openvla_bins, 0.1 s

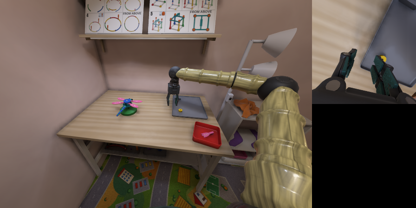R 128 -13 821, 0 84 54, 100 1 -1, 50. Base. Head -19 33. Camera 532, 0 -84 -55

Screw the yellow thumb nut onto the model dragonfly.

144 133 130 128 129 130 115 128 128 128 128 128
